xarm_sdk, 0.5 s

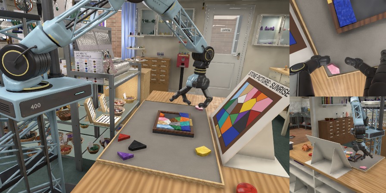R 615 541 52, -3 -1 -100, -100 5 3, 40, tips 0 -33 158, 30 124 157, 0 30 160, -30 124 157. Camera 797 -408 383, -44 85 -30, 88 47 4
arm.set_servo_cartesian([615.5, 541.1, 51.5, 178.3, -0.7, -93.1])
arm.set_gripper_position(223)
arm.move_thumb(0.0, -33.1, 158.0)
arm.move_index(30.3, 124.5, 156.8)
arm.move_middle(0.0, 30.2, 159.8)
arm.move_ring(-30.3, 124.4, 157.0)

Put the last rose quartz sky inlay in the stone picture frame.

arm.set_servo_cartesian([625.5, 614.0, 33.1, 178.6, -0.3, -73.8])
arm.set_gripper_position(225)
arm.move_thumb(0.0, -33.2, 158.1)
arm.move_index(30.3, 124.1, 157.2)
arm.move_middle(0.0, 30.3, 159.7)
arm.move_ring(-30.3, 124.3, 157.3)
